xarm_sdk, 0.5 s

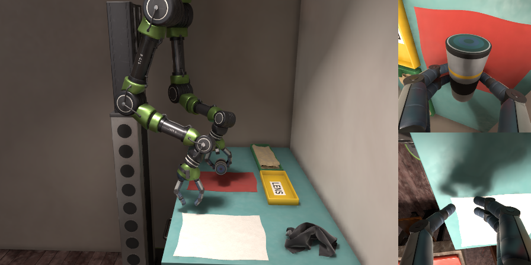R 171 -298 852, 5 -17 -98, 100 0 5, 33, tips 0 -26 146, 12 25 146, -12 24 147. L 294 -9 890, 24 17 -96, -97 -2 -24, 49, tips 0 34 144, 12 -33 146, -12 -32 146. Base. Camera 266 -1498 1491, -5 96 -28, 100 5 -1
right.set_servo_cartesian([171.3, -298.4, 851.8, 177.0, 10.0, 89.7])
right.set_gripper_position(223)
right.move_thumb(0.0, -25.6, 145.7)
right.move_index(11.5, 24.7, 146.4)
right.move_middle(-11.5, 24.4, 146.5)
left.set_servo_cartesian([294.4, -9.1, 890.4, -165.7, 9.3, -86.4])
left.set_gripper_position(330)
left.move_thumb(0.0, 33.5, 144.5)
left.move_index(11.5, -32.7, 146.4)
left.move_middle(-11.5, -32.4, 146.3)
base.move(0.0, 0.0, 0.0)

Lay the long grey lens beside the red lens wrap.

right.set_servo_cartesian([171.3, -298.6, 851.8, 177.0, 10.0, 89.7])
right.set_gripper_position(228)
right.move_thumb(0.0, -25.9, 145.7)
right.move_index(11.5, 25.4, 146.5)
right.move_middle(-11.5, 25.1, 146.6)
left.set_servo_cartesian([287.1, 8.3, 861.2, -170.1, 18.4, -87.3])
left.set_gripper_position(229)
left.move_thumb(0.0, 9.4, 138.0)
left.move_index(11.5, -13.7, 141.4)
left.move_middle(-11.5, -13.5, 141.3)
base.move(0.0, -0.1, 0.0)
